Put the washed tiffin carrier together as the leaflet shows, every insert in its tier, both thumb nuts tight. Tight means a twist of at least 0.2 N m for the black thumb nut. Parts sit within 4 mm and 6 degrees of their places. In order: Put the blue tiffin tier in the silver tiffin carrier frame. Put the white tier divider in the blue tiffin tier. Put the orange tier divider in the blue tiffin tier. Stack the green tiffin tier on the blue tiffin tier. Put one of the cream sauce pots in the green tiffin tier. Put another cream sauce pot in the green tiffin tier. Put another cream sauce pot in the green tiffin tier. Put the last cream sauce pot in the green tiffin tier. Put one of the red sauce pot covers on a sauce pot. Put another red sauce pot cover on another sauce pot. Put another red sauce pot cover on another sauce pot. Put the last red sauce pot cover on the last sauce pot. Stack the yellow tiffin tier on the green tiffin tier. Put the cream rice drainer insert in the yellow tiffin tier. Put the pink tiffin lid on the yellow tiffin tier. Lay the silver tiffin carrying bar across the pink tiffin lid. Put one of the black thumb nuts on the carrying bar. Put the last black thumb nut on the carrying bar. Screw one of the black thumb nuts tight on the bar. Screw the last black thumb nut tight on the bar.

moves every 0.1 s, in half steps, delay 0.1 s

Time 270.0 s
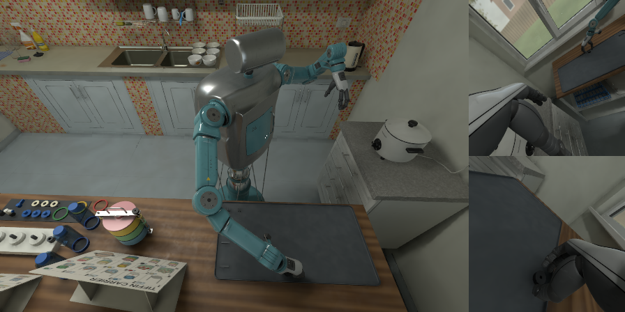C548 R555740307500600500599500483038t515521624i522574626m504574625e478658342 L623646475500600500465500594096t515512623i521394624m504394625e610649547

hold
hold
hold
Rt500506500i500494500m500495500
hold
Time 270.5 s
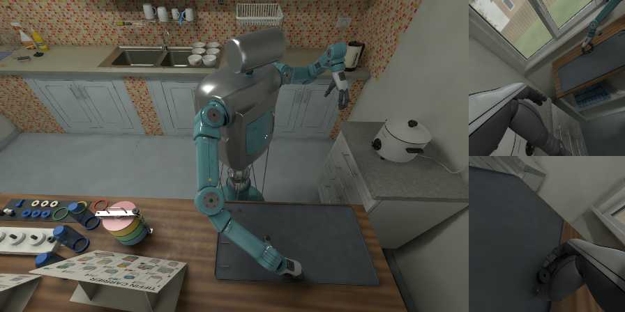C548 R555741307500600500599500483038t515521624i522574626m504574625e478658342 L623646475500600500465500594096t515512623i521394624m504394625e610649547

Ri500494500m500495500
Rt500504500i500494500m500495500
Rt500504500i500494500m500495500
Rt500504500i500493500m500495500
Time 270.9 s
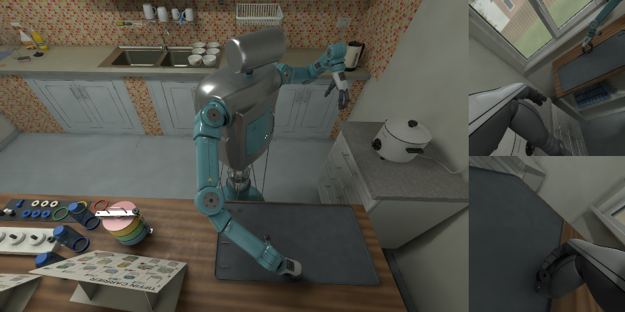C548 R555741307500600500599500483024t515527624i522565626m504567625e478658342 L623646475500600500465500594096t515512623i521394624m504394625e610649547

Rt500499500i499498499m500495500
Rm500495500
Rt501505499i499495499m500500499
Rt501513497i500492498m500500499
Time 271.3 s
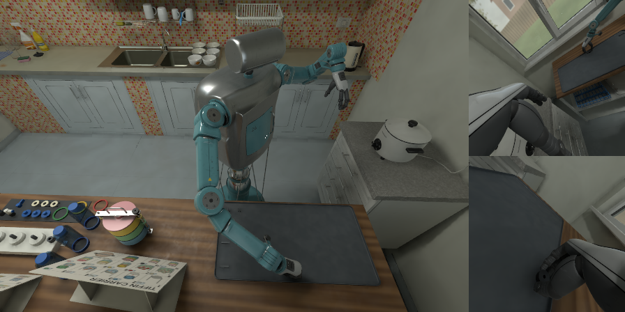C548 R555741307500600500599500483022t515525625i521563625m504562626e478658342 L623646475500600500465500594096t515512623i521394624m504394625e610649547

Rt501515497i500490498m500499499
Rm500497499
R502488505e497486492
R507464514500496500500i499490497e489470486
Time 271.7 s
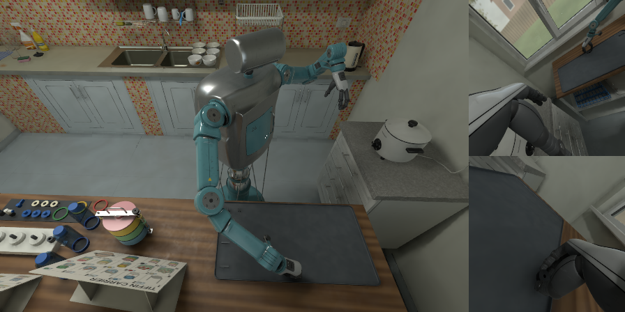C548 R555741307500600500599500483019t515528625i522562626m504563625e478658342 L623646475500600500465500594096t515512623i521394624m504394625e610649547

R517440531500490500500e481460483
R526428551500482500500t502513496e481460483
R532424566502478501500i499489496m501496498e487462485
R535422570502476501500t502515496i499488496e495464487
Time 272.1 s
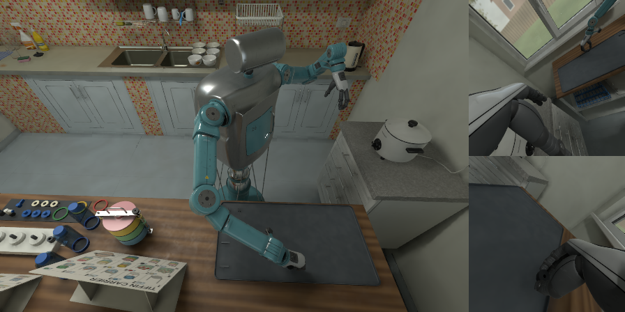C548 R558731313500600499600500490019t515528625i521562626m504563625e475651339 L623646475500600500465500594096t515512623i521394624m504394625e610649547

R536420572500476500500t502517495i499487496m500495498
R536422572500476500500i499488496
R537422571501476498500m500496499
R537422571503476499500
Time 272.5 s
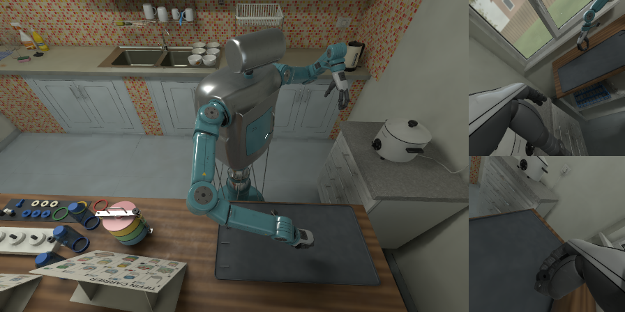C548 R565714328499600499600501507019t515528624i521562626m504562625e474644337 L623646475500600500465500594096t515512623i521394624m504394625e610649547

R535422570502478501500
R535420570500478500500
R531430564500478500500e532472497
R525446552502482501500
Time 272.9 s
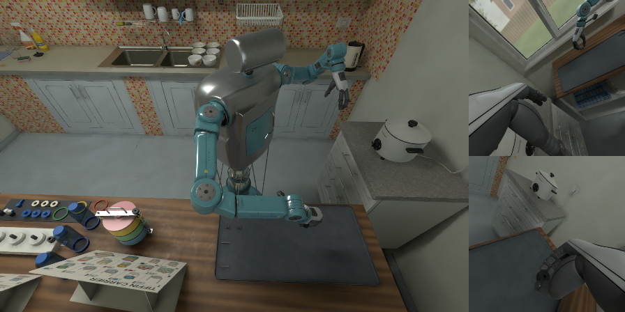C548 R572698343500600499597500523019t515528624i521562626m504563625e479639336 L623646475500600500465500594096t515512623i521394624m504394625e610649547

R516466533502490501500
R507484514
hold
hold
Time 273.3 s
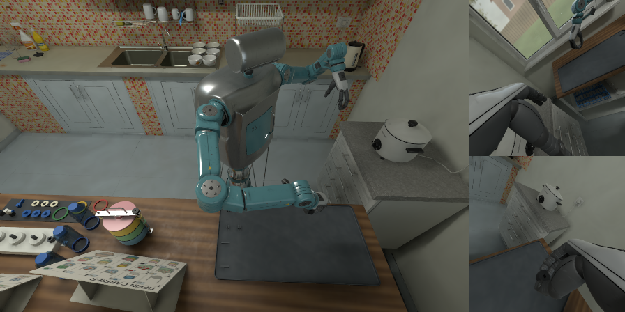C548 R576690351500600500595500532019t515528624i521562626m504563625e483636336 L623646475500600500465500594096t515512623i521394624m504394625e609649547

hold
B498498496
B492492483
B484483467
B477475452
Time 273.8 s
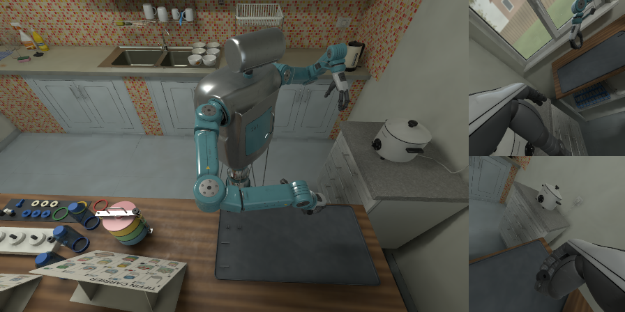C548 R570690348499600500596501528019t515528624i521562626m504563625e472636337 L621647471500600500468500595096t515512623i521394624m504394625e609649541

B471470441
B468468435
B468468435
B471471440
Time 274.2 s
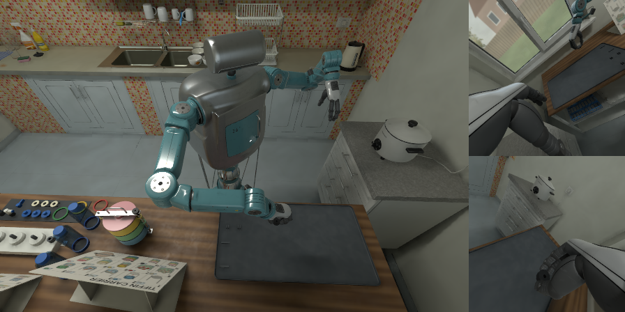C548 R529690338500600500599500510019t515528624i521562626m504563625e429636345 L601646449500600500486500599096t515512623i521394624m504394625e603649520

B476476451
B484483465
B492491482
B497495490
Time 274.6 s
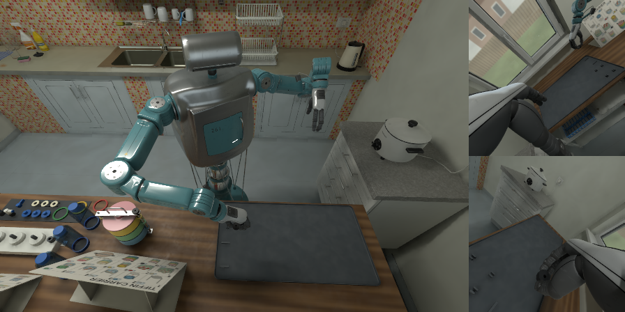C548 R499690335500600500600500498019t515528624i521562626m504563625e407636353 L585646436501600500499500600096t515512623i521394624m504394625e598649509

B496489483
B491478467
B486468451
B483461440
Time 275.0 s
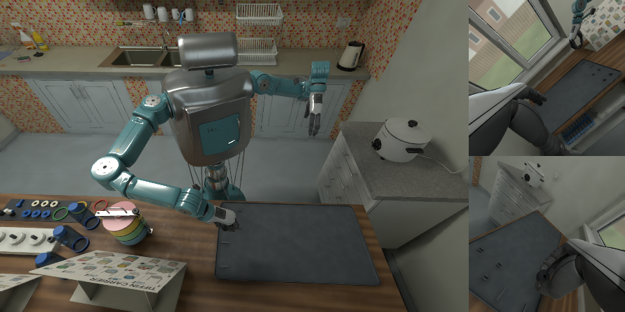C548 R487690334499600500600501492019t515528624i521562626m504563625e395636356 L580647429500600500505500600096t515512623i521394624m504394625e594649501

B481458435
R502500501500498500500 B481459436
B483463442
B487470453
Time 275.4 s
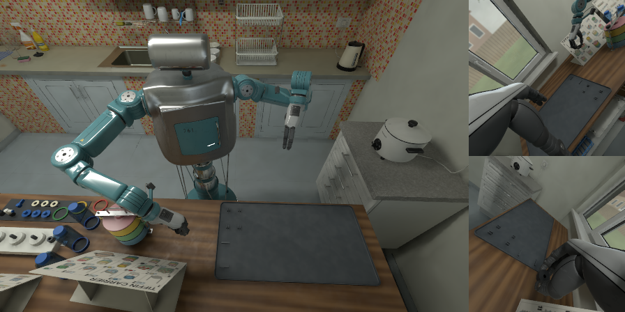C548 R442690332500600500596500473019t515528624i521562626m504563625e356636372 L550646408500600500524500597096t515512623i521394624m504394625e580649476

B492480468
B496491485
B499494490
B500487480
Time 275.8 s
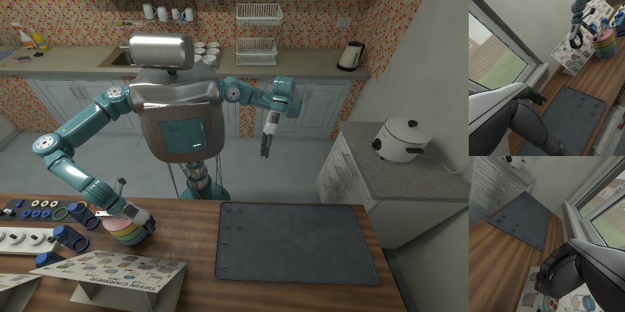C548 R417690335500600500593500463019t515528624i521562626m504563625e336636385 L533646400500600500534500594096t515512623i521394624m504394625e569649463

B499475463
B498464448
B497456438
B496454434
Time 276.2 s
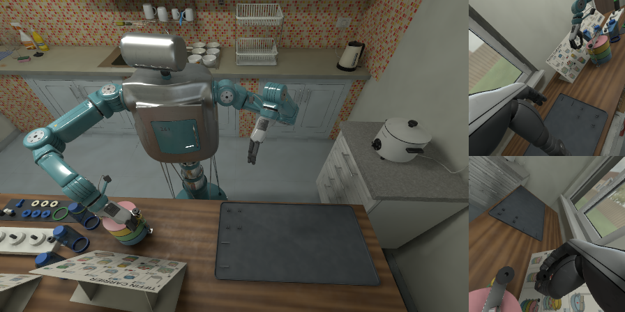C548 R395690337499600500589501454019t515528624i521562626m504563625e319636394 L517646389500600500543500590096t515512623i521394624m504394625e559649449

B496456436
B497461443
B498469454
R504500500 B499480469
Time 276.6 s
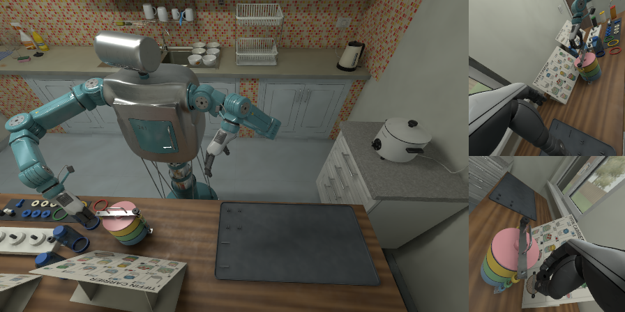C548 R351690347500600500578500438019t515528624i521562626m504563625e289636417 L481646375500600500560500580096t515512623i521394624m504394625e535649426

B500492487
hold
hold
hold
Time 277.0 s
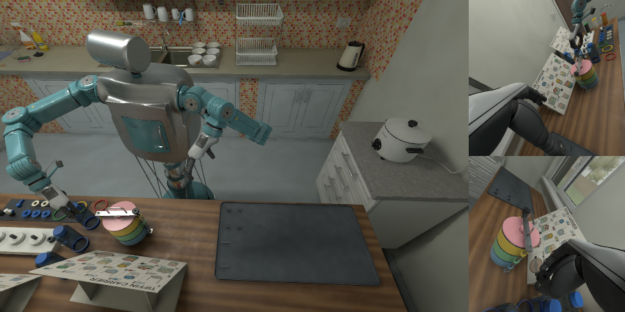C548 R340690351500600500575500434019t515528624i521562626m504563625e281636425 L471646372500600500564500577096t515512623i521394624m504394625e527649419

hold
hold
hold
hold
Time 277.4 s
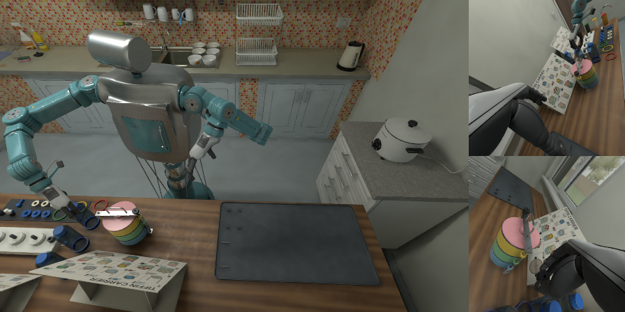C548 R340690351500600500575500434019t515528624i521562626m504563625e281636425 L471646372500600500564500577096t515512623i521394624m504394625e527649420

hold
R525492502500492500500
R555486504500482500500
R580480507500476500500
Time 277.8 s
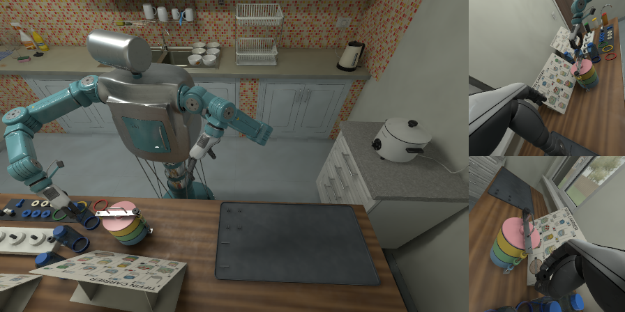C548 R344689352500600500577500437019t515528624i521562626m504563625e283636422 L471646372500600500564500577096t515512623i521394624m504394625e527649420

R584484508500474500500
R565502507500480500500
R535522504500488500500
R514522502
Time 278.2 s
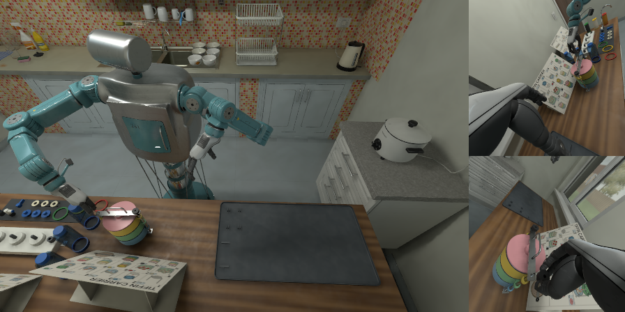C548 R357687353499600500586500449019t515528624i521562626m504563625e288637416 L471646372500600500564500577096t515512623i521394624m504394625e527649420

hold
hold
hold
R501506498504500495500
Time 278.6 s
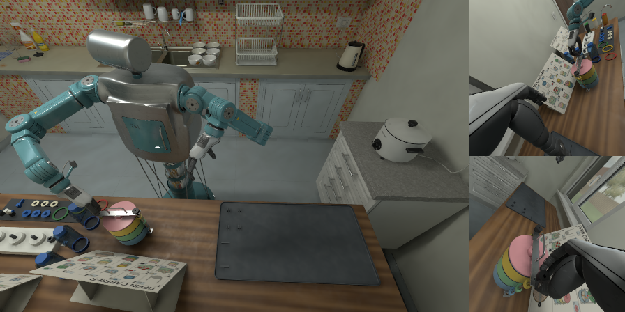C548 R359690353500600500587500451019t515528624i521562626m504563625e289638415 L471646372500600500564500577096t515512623i521394624m504394625e527649420

R503512499508498492500
R503514499
R500514500503500499500
R500514500
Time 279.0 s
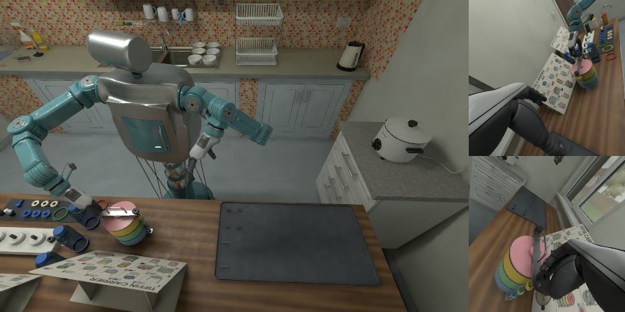C548 R360692353503600504587499451019t515528624i521562626m504563625e290640415 L471646372500600500564500577096t515512623i521394624m504394625e527649420

R500514500
hold
hold
hold
L479512484500488500500t500495501i500505501m500506500
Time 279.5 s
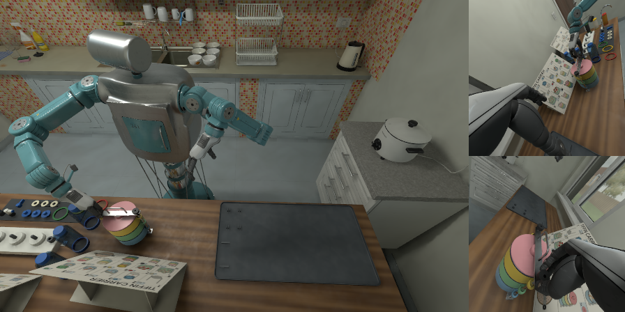C548 R360694353503600504587499451019t515529624i521562626m504563625e290641415 L471646372500600500564500577096t515512623i521394624m504394625e527649420

L459524469500476500500t500489501i500511501m500511500
L453528467500474500500t500489501i500512501m500512500
L458524471500476500500t500487500i500512500m500512500
L461524474499476502500t500488500i500511500m500512500e504450482
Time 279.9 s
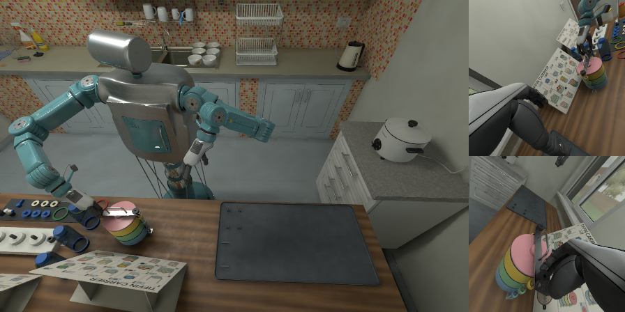C548 R360694353503600504587499451019t515529624i521562626m504563625e290641415 L465650367501600500554499584083t515502624i521405626m504404625e529642419

L456528472499472502500t500488500i500511500m500512500e479506449
L441534465499466502500t500488500i500511500m500512500
L429538462498462499500t500489500i500511500m500512500
L425540467498462499500t500490500i500507500m500507500e415550404
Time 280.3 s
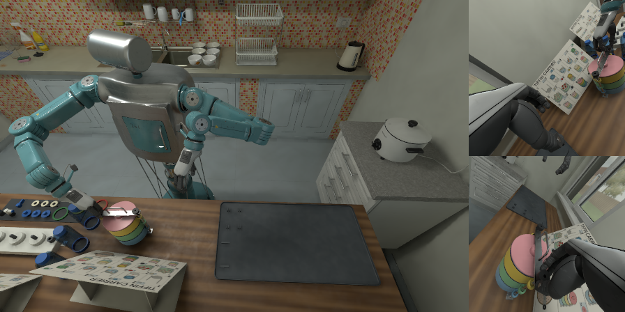C548 R360694353503600504587499451019t514529624i521562626m504563625e290641415 L454657360500600501532499595050t515486625i521421626m504421625e520645402

Rt501516495e499494497 L427540472498462499500t500498500i500506500m500505500e420526419
L428542475500460500500t500498500m500503500e422512429
L426542479500460500500t500498499i500503499m500501499e418504433
L424542484500460500500t501486497i500509498m500505499e415500439
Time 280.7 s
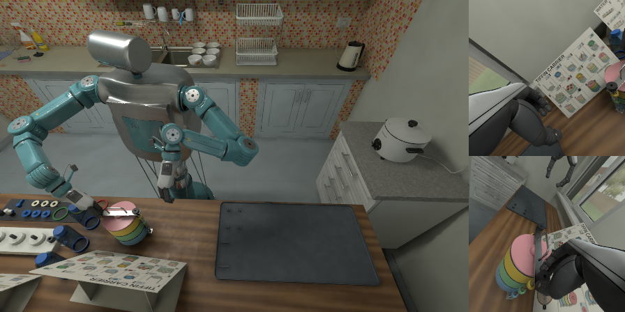C548 R360694353503600504587499451019t514529624i521562626m504563625e290640415 L440665355500600501508499600038t515481625i521428626m504427625e507648390

L422542488500460500500t499500500i500501500m499500500e414484443
L421542492500462500500t500493499i500505499m500503500e417460444
L422540494498462499500t499505501i500496501m500499501e416446448
L423540497497460501500t500503501e406448457
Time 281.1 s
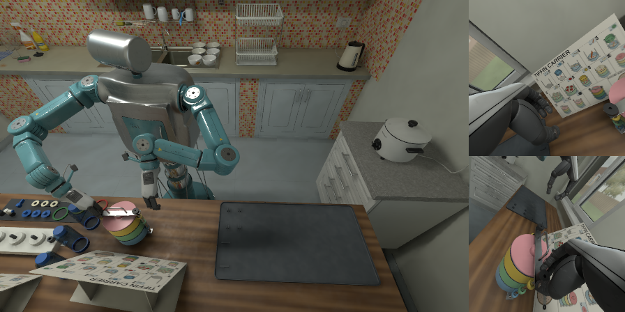C548 R360694353503600504587499451019t514529624i521562626m504563625e290640415 L424673352500600501480499598028t515474624i521433625m504430625e489645377

L421540500499460502500e397458466
L421542507501460503500e392470477
L427538507500464500500i500499500e401480487
L442528507500472500500e417488496
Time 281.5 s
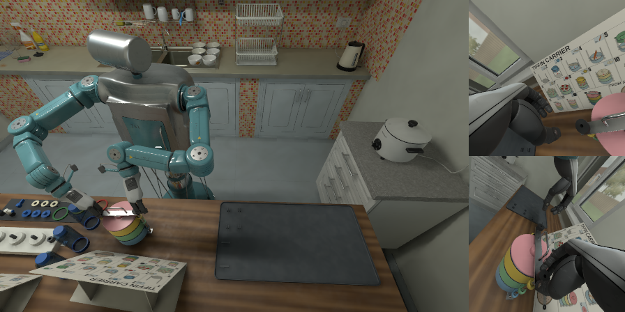C548 R360694353503600504587499451019t514529624i521562626m504563625e290640415 L406683352500600500450500586033t515477624i521430625m504429626e463635369

L462518507499482502500e450496500
L483508504499492502500
hold
L500500500
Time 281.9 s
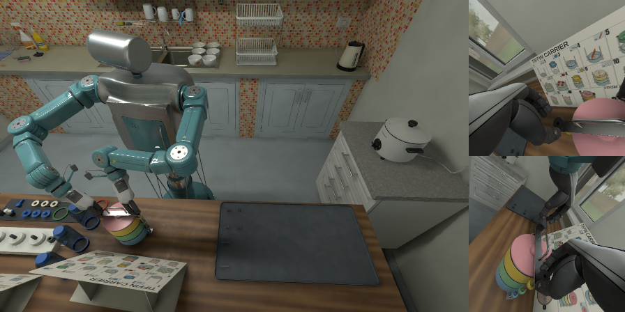C548 R360694353503600504587499451019t514529624i521562626m504563625e290640415 L399686353500600500440500580033t515478625i521429625m504429626e456634369

hold
L500504500
L500518500e500498500
L500534500502502501500e498494499
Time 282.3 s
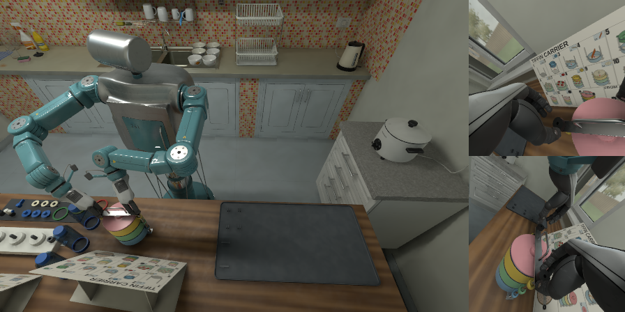C548 R360694353503600504587499451019t514529624i521562626m504563625e290640415 L399687353500600500440500580033t515478625i521429625m504429626e456634369

L500536500e498494499
L500530500e496498500
L500516500e496498500
hold
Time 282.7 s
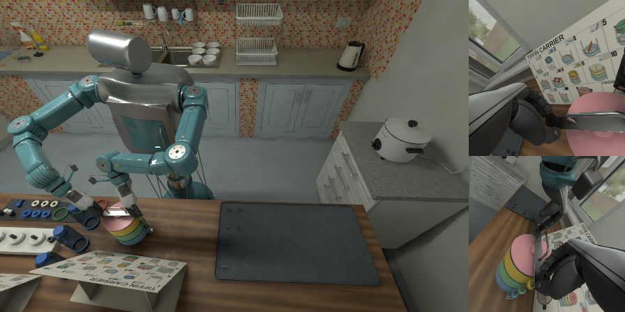C548 R360694353503600504587499451019t514529624i521562626m504563625e290640415 L399694353500600500441499581033t515478625i521429625m504429626e455634369

hold
hold
R500502500497502503500t502515496i500488496 Lt500494500i500505500m500506500
R497500501493502506500 L498500499498502499500e496486498
R497500501494504504500t502514496i499489496 L497500501498504499500t500495500i500505500m500506500e496482498
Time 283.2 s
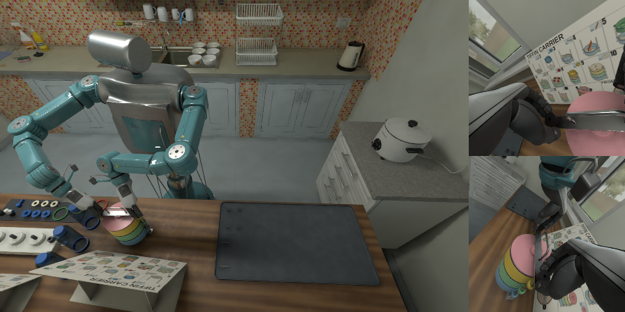C548 R360694353502600503587500450019t514529624i521562626m504563625e290640415 L399694353500600500441499581031t515476625i521430625m504431626e455633369

Rt502513497i499490497 L497498501500504500500t500495500i500505500m500504500e496482498
R498500499499504502500 L500500500500504500500t500496499i500502499m500501499e503488499
R498500499500508500500 L500500500500508500500t501491497i500506498m500503498e504498500
R497502501500536500500e493506510 L499500502500536500500t501486495i500509497m500505497e527500499
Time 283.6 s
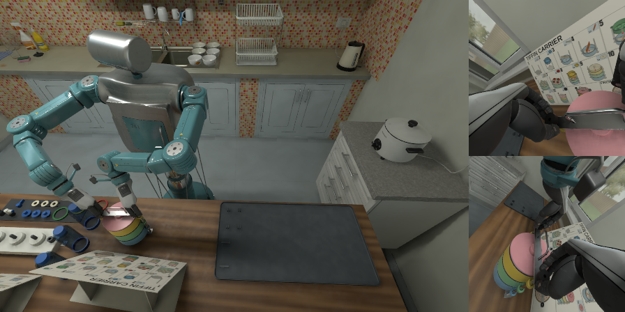C548 R360694353500600500585500448019t514529624i522562626m504563625e289639416 L399694353500600500444500583022t515472625i521434625m504435626e455630369

R498502504502566501500 L498500504500564500500t501485495
R500502504501584503500t502511497i499490497m500496498 L500500504500582500500t501486496i499510497
R501502503500592500500i499491497 L501500503501592498500m501505499
R502502501498598499500 L504500502503598499500i499511497e586472509
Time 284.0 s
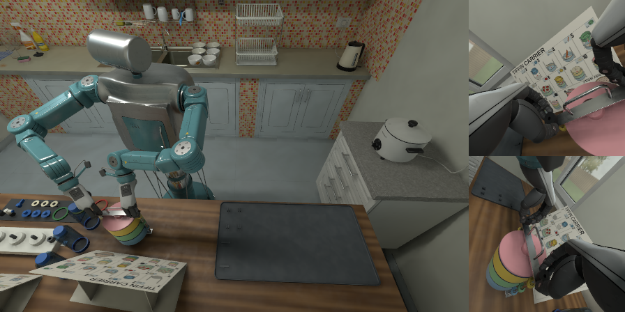C548 R360694353500600501560501420019t514529624i523562626m504563625e288640417 L399694354500600500479500598019t516470624i521434625m504436625e464628369

R503502499500606500500t503512497i498490497 L504500502502604501500
R503500499500612500500t503514496i498489496m500495498 L504500502502608501500e587474521
R503500497499610502500t503515496i498488496 L502500501502606501500
R502500496499602502500 L500500500503602499500e539462515
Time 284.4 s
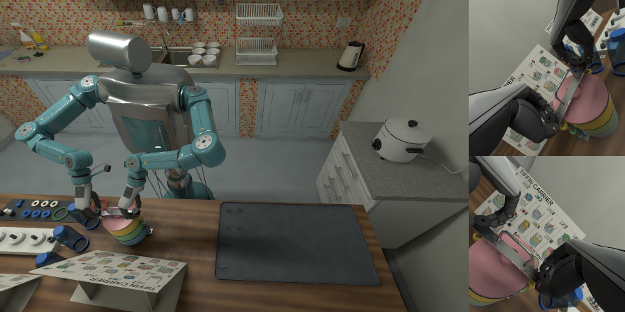C548 R360694353501600501490501401019t514529624i522562626m504563625e296646411 L399694354501600500550500586020t516470624i521434625m504436625e482623371

R501500498499572502500 L498500499502572501500
R499500502499534502500 L498498499
L497498501499506502500
R501500503
